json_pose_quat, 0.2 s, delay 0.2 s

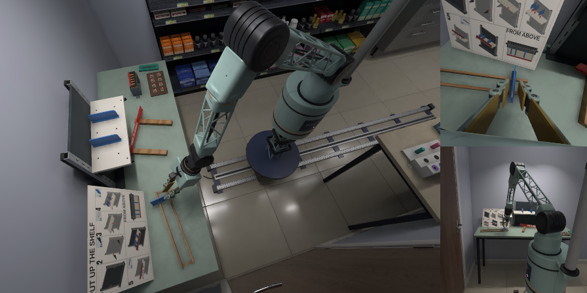R 298 -894 97, 10 -59 -80, -99 -16 0, 26. Base. Camera 613 -738 1121, -43 15 -89, 29 96 2
{"arm": {"position": [0.298, -0.894, 0.097], "rotation": [0.204, 0.721, -0.617, 0.241], "gripper": 0.026}, "base": [0.000, 0.000, 0.000]}

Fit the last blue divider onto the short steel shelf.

{"arm": {"position": [0.303, -0.920, 0.061], "rotation": [0.205, 0.722, -0.616, 0.238]}}
